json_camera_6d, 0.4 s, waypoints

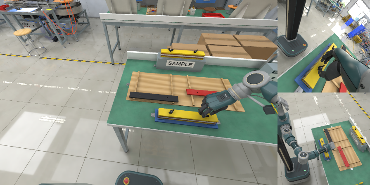R 340 106 552, 0 62 78, -99 10 -9, 29, tips 15 25 125, 24 69 126, 6 68 125, -10 40 66, -22 39 60. Base. Camera 573, 0 -63 -78
{"arm": {"position": [0.340, 0.106, 0.552], "rotation": [0.134, 0.776, -0.616, -0.991, 0.103, -0.086], "gripper": 0.029, "thumb": [0.015, 0.025, 0.125], "index": [0.024, 0.069, 0.126], "middle": [0.006, 0.068, 0.125], "ring": [-0.010, 0.040, 0.066], "little": [-0.022, 0.039, 0.060]}, "base": [0.000, 0.000, 0.000]}

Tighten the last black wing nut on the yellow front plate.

{"arm": {"position": [0.341, 0.114, 0.562], "rotation": [0.426, 0.707, -0.564, -0.905, 0.335, -0.264], "gripper": 0.028, "thumb": [0.015, 0.025, 0.124], "index": [0.024, 0.068, 0.125], "middle": [0.006, 0.068, 0.125], "ring": [-0.010, 0.040, 0.066], "little": [-0.021, 0.039, 0.060]}, "base": [0.000, 0.000, 0.000]}
